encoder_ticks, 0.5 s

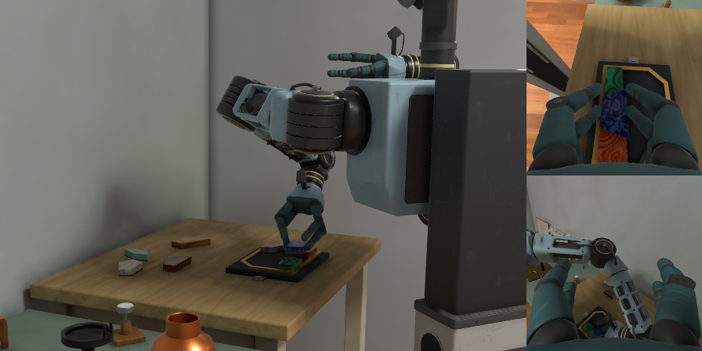R joints 33 -10 -11 143 62 -95 74, 334 31 427, 22 97 -7, 95 -20 23, 112, tips 19 -66 131, 19 66 131, -19 66 131, -19 -66 131. L joints 96 8 -121 81 -61 102 112, 364 117 66, -50 48 -72, 69 72 0, 30, tips 19 23 131, 19 -23 131, -19 -25 131, -19 25 131. Torso joints 713. Base. Camera -1039 833 464, 90 -41 -16, -41 -91 1
2424,1930,1920,3681,2750,965,2886,112,19,-66,131,19,66,131,-19,66,131,-19,-66,131,3139,2142,674,2967,1349,3214,3323,30,19,23,131,19,-23,131,-19,-25,131,-19,25,131,713,0,0,2048

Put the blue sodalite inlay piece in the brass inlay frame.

2424,1930,1921,3681,2751,965,2886,112,19,-66,131,19,66,131,-19,66,131,-19,-66,131,3113,2151,672,2941,1352,3213,3283,33,19,25,131,19,-25,131,-19,-8,125,-19,8,125,713,0,0,2048
